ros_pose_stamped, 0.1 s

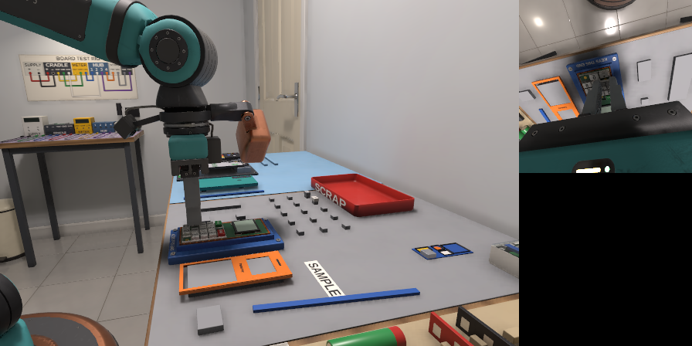R 500 -101 46, 0 0 -100, -11 99 0, 14. Camera 547 -539 211, 12 96 -24, 99 -13 -2
pose: {position: {x: 0.4998, y: -0.1012, z: 0.0456}, orientation: {x: -0.054, y: 0.999, z: -0.001, w: 0.001}}
gripper: {position: 0.0144}

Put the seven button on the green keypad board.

pose: {position: {x: 0.5006, y: -0.1014, z: 0.0385}, orientation: {x: -0.054, y: 0.999, z: -0.001, w: 0.001}}
gripper: {position: 0.0128}
